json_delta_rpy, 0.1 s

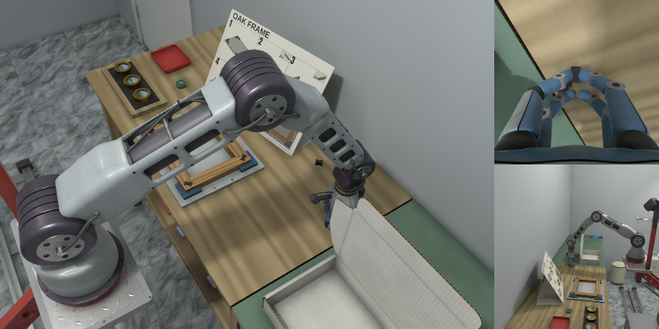R 846 -112 839, 0 0 -100, 32 95 0, 6, tips 19 -12 148, 18 10 148, -18 10 147, -18 -11 147. Base. Camera 276 -562 1884, 34 55 -76, 85 -52 1

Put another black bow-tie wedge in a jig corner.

{"arm": {"position": {"x": 0.0, "y": 0.0, "z": 3.7}, "grip": 0.00, "ring": {"ring_x": 0.0, "ring_y": 1.7, "ring_z": 0.0}}}
